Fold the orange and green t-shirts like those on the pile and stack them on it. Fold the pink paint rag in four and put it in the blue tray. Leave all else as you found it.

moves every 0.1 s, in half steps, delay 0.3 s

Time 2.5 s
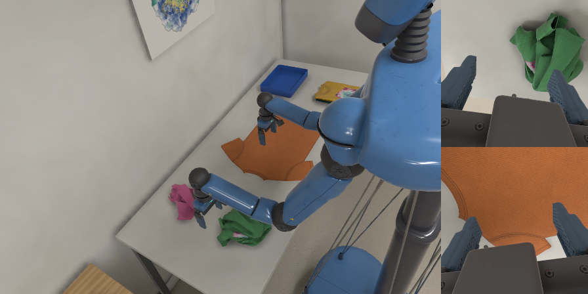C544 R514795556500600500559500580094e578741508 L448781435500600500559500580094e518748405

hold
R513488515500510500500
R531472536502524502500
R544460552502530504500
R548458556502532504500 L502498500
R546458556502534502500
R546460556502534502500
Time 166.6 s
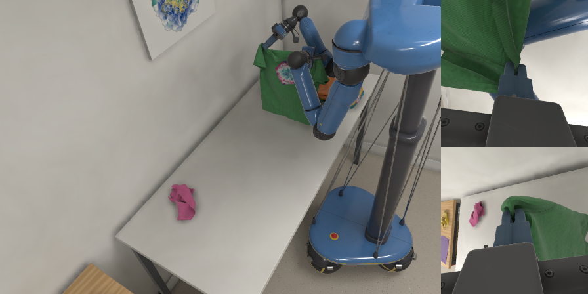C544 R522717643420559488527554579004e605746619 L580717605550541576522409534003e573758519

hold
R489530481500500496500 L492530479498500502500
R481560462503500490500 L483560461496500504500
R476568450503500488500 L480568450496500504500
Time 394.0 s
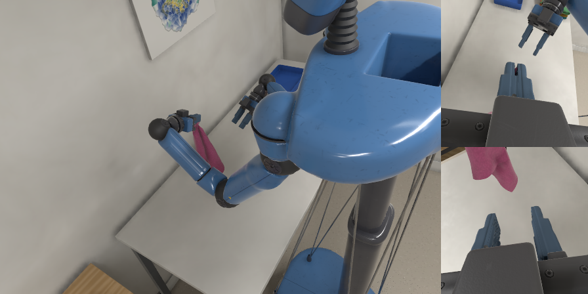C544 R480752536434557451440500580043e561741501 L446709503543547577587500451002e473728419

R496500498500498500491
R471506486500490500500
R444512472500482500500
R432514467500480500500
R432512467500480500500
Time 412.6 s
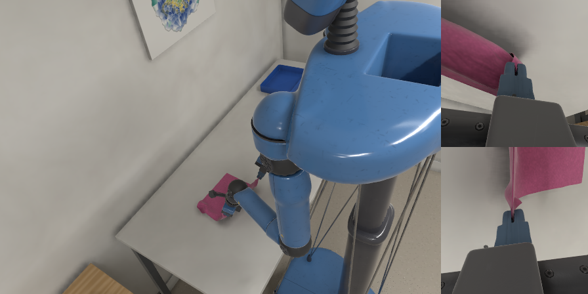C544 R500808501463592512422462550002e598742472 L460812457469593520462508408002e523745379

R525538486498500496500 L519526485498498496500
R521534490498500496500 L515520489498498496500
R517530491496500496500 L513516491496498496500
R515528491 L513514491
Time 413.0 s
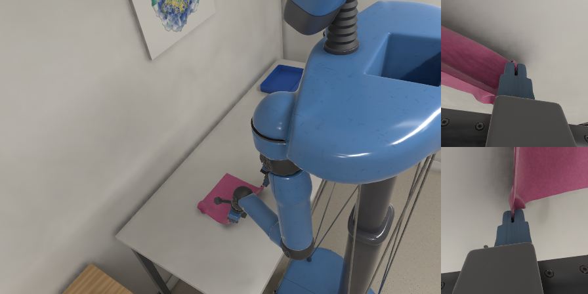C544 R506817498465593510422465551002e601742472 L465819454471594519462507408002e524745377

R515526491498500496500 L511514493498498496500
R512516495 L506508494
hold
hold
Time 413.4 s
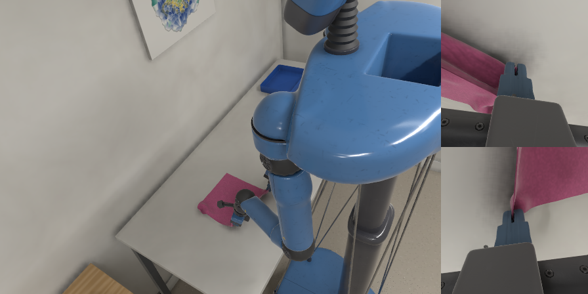C544 R509824496467594509421468552002e601742472 L468823452473595517462506408002e524745377

R502502500
L498500498500498500532
hold
hold
L500498500
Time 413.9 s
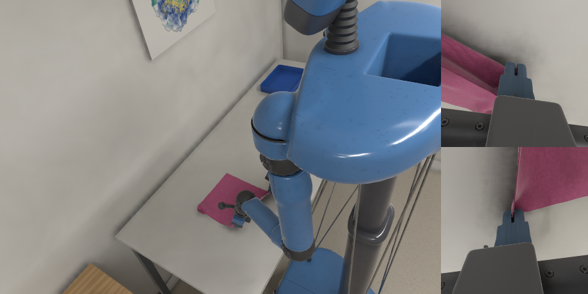C544 R510825495468594509420468552002e601742472 L469824452474595517462506408002e524745377

hold
hold
hold
hold
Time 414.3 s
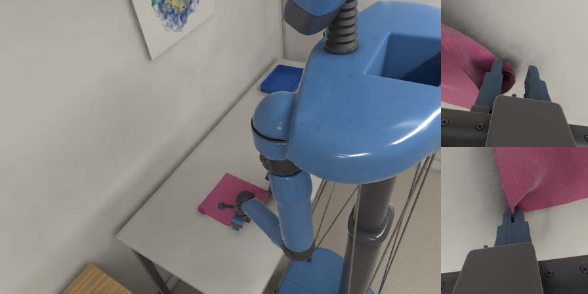C544 R510825495468594509420469552002e601742472 L469824451474595517463506407034e524745377

L502500500
L513500491500500498500
L523500482498500498500
L528502476498500498500
L528502476498498496500
L528496476500492494500
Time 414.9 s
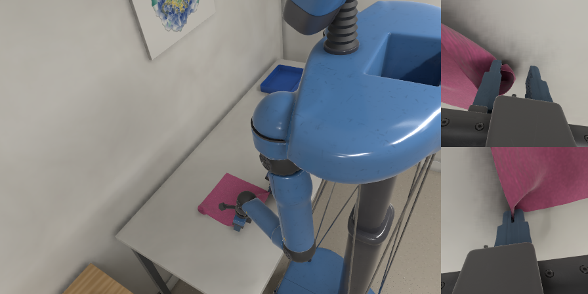C544 R510825495468594508420469552002e601742472 L471824450475596516463506407034e525744374

L526490476502484494500
L526486474503474492500
L524484474505466492500
L520484477507464492500
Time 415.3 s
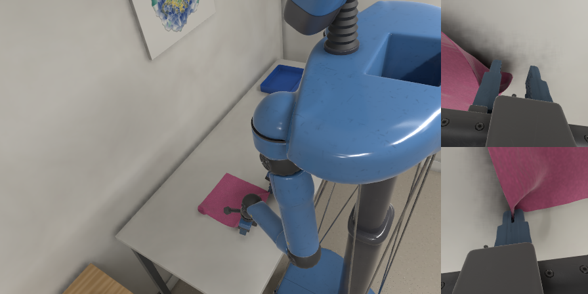C544 R510825495468594509420469552002e601742472 L477823444478596515469508405034e528743369

L517484481505464492500
L509486491505464492500
L502490498505464492500
L500490502504464494500
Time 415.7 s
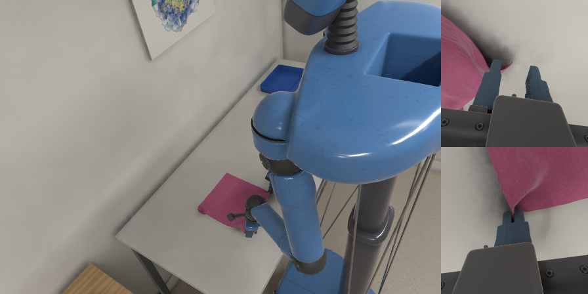C544 R510825495468594509420469552002e601742472 L482819439480597513496512401034e530741363

L500488502504464494500
L500488500504466494500
L500490498506466494500
L500490498506464494500
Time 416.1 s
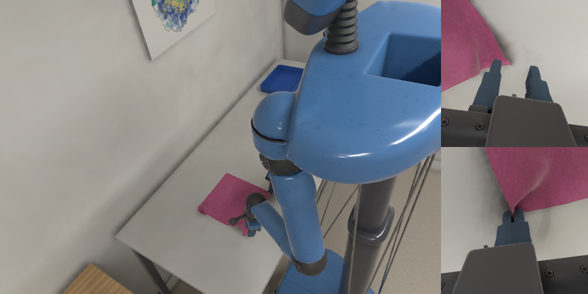C544 R510825495468594509420469552002e601742472 L482817439481598511524516404034e530741364

L500490500504464494500
L500488502504464494500
L500488500505464492500
L500490500505464492500
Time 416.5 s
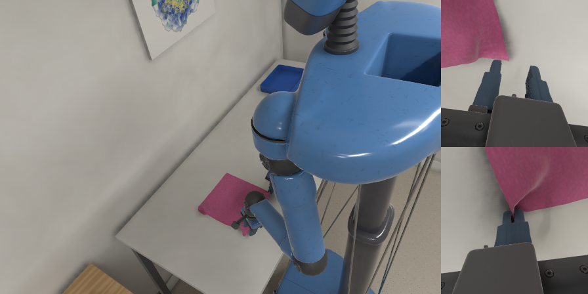C544 R510825495468594509420469552002e601742472 L482815439482598510550518415034e530741364

L500490500504464494500
L500488500504464494500
L500490500504468494500
L500494500504480496500
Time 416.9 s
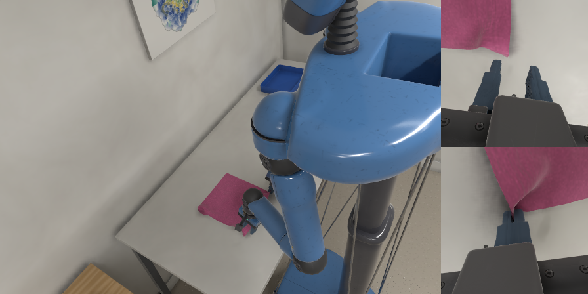C544 R510825495468594509420469552002e601742472 L482812439485598509573518433034e530742365

hold
hold
L489522509494502496494
L479546516491502489500
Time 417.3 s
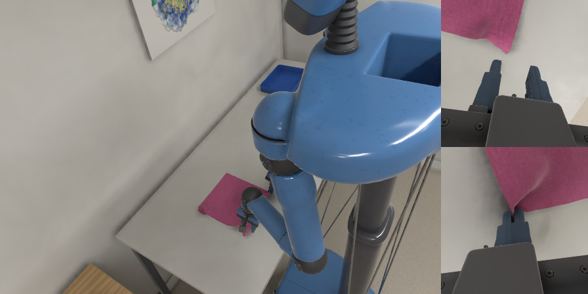C544 R510825495468594509420469552002e601742472 L482811439486599510583517447034e531742365

L479552518493500487500
L483550513495500490500
L491546507
L498542502
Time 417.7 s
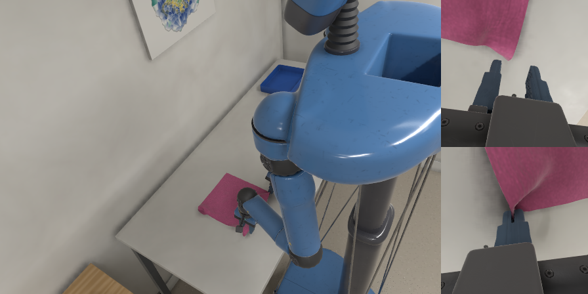C544 R510825495468594509420469552002e601742472 L479819441492600505583509445029e527744373

L502532498
L502520498
L500510500
hold
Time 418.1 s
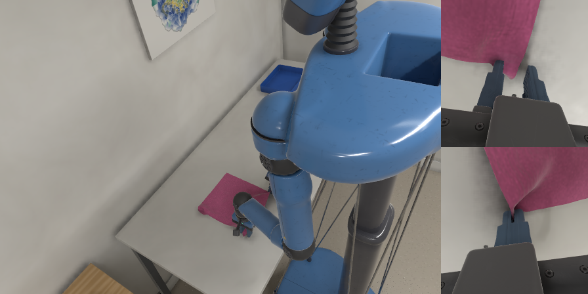C544 R510825495468594509420469552002e601742472 L478828442495600504583507445028e524745378

hold
L498500502500500500472
hold
L498500502
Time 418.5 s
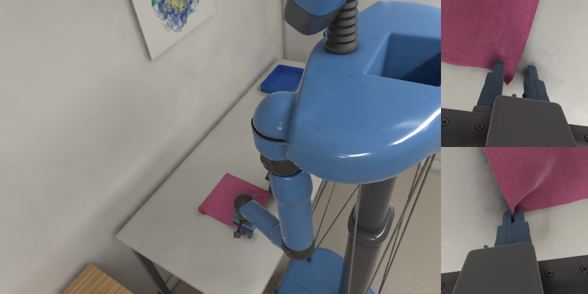C544 R510825495468594509420469552002e601742472 L478829442495600504583507445029e524745378

L496500502
hold
L500506500
L500506500
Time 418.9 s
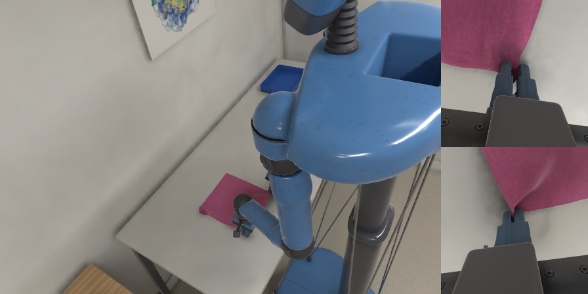C544 R510825495468594509420469552002e601742472 L477829443494600504583507445005e524745378

hold
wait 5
R498482504497502492500 L496482502508500505500
R496464506495502486500 L492456503515500511500
R491454507497502486500 L488442505517500511500
